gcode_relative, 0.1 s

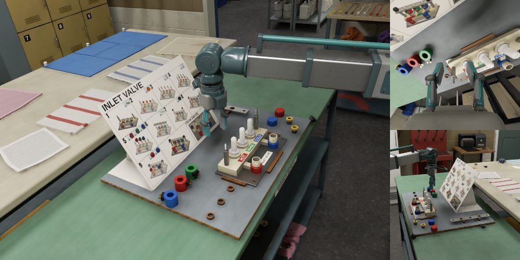R 735 191 148, 0 0 -100, -45 -90 0, 51. Camera 288 939 709, 48 -69 -54, -85 -52 -9

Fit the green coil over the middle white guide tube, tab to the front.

G91 G1 X7.1 Y18.9 Z-6.0 A0.0 B0.0 C-3.0 S51.0
